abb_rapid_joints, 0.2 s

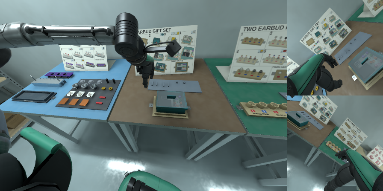R joints 92 135 -57 132 120 -68 -10, 302 -422 235, 0 0 -100, 98 21 0, 96, tips 15 -12 123, 21 106 124, 4 106 125, -13 107 122, -28 104 102. L joints 136 56 -111 129 73 -77 78, 479 154 167, -1 3 -100, -100 -8 1, 48, tips 15 -16 125, 24 -78 125, 6 -78 125, -10 -40 66, -22 -39 59. Torso joints 178. Base. Camera 171 33 422, 62 30 -72, 36 -93 -8
T_ROB_R: MoveAbsJ [92.2,134.7,-56.5,132.2,119.9,-67.8,-10.2], vmax, fine, tool0;
T_ROB_R: g_MoveTo 96.0;
T_ROB_R: Set_thumb [15.1,-12.1,123.1];
T_ROB_R: Set_index [21.1,105.7,124.2];
T_ROB_R: Set_middle [4.0,106.4,125.3];
T_ROB_R: Set_ring [-12.5,106.8,121.6];
T_ROB_R: Set_little [-28.1,104.4,102.2];
T_ROB_L: MoveAbsJ [136.1,56.4,-111.4,129.0,72.8,-76.6,78.1], vmax, fine, tool0;
T_ROB_L: g_MoveTo 47.6;
T_ROB_L: Set_thumb [15.3,-15.9,124.7];
T_ROB_L: Set_index [23.7,-78.4,125.4];
T_ROB_L: Set_middle [6.1,-78.4,125.3];
T_ROB_L: Set_ring [-9.8,-40.2,65.9];
T_ROB_L: Set_little [-21.6,-38.7,59.3];
Set_torso [178.4];
Set_base [0.0,0.0,0.0];

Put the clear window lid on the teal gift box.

T_ROB_R: MoveAbsJ [92.1,134.6,-56.6,132.3,119.7,-67.6,-10.2], vmax, fine, tool0;
T_ROB_R: Set_thumb [14.9,-12.0,123.1];
T_ROB_R: Set_index [21.1,105.6,124.3];
T_ROB_R: Set_middle [3.9,106.3,125.3];
T_ROB_R: Set_ring [-12.6,106.7,121.6];
T_ROB_R: Set_little [-28.2,104.3,102.2];
T_ROB_L: MoveAbsJ [138.4,66.4,-109.8,132.4,77.0,-74.2,64.1], vmax, fine, tool0;
T_ROB_L: g_MoveTo 49.9;
T_ROB_L: Set_thumb [15.4,-14.5,124.6];
T_ROB_L: Set_index [23.7,-79.2,125.3];
T_ROB_L: Set_middle [6.0,-79.2,125.2];
T_ROB_L: Set_ring [-9.9,-40.2,65.4];
T_ROB_L: Set_little [-21.5,-39.5,59.0];
Set_base [-0.2,0.1,0.0];
